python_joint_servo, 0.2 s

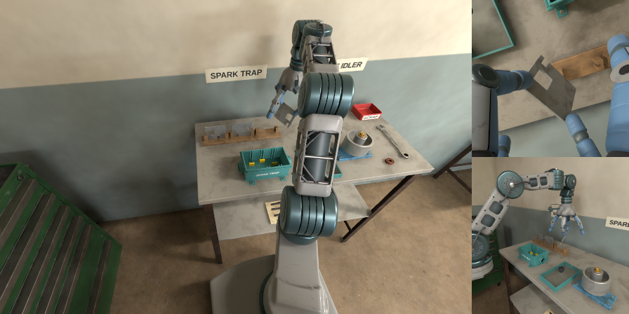R joints 23 -5 29 62 -10 87 -31, 652 -190 174, 5 0 -100, 92 39 4, 65, tips 0 -42 157, 98 0 156, 0 43 157, -97 0 156. Torso joints 540. Base. Camera 18 147 650, 65 -13 -75, -20 -98 0
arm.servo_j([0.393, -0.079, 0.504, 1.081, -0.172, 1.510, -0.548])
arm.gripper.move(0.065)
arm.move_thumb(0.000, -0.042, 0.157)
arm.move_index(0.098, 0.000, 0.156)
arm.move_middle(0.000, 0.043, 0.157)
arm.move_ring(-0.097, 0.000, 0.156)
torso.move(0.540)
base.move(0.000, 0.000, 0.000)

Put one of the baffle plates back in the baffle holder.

arm.servo_j([0.402, -0.096, 0.416, 1.219, -0.165, 1.388, -0.797])
arm.gripper.move(0.050)
arm.move_thumb(0.000, -0.030, 0.153)
arm.move_index(0.098, 0.000, 0.155)
arm.move_middle(0.000, 0.022, 0.151)
arm.move_ring(-0.097, 0.000, 0.155)
